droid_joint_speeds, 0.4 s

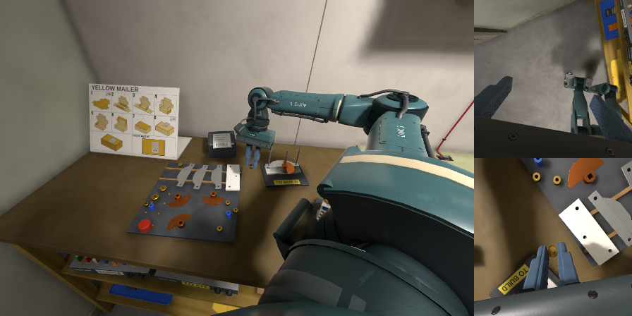R joints 106 87 -109 98 -77 87 -94, 375 -455 111, -5 21 -98, 97 26 1, 14. L joints -14 126 26 88 125 -99 14, 402 421 359, 0 0 -100, 0 -100 0, 110. Torso joints 375. Base. Head -48 37. Camera 87 -65 497, 53 -59 -60, -74 -67 0

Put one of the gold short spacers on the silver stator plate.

[0.00, -0.11, 0.17, -0.81, -0.05, 0.42, -1.20, 0.93, 0.00, 0.00, 0.00, 0.00, 0.00, 0.00, 0.00, 0.00, 0.000, 0.000, 0.000, 0.000, 0.00, 0.00]
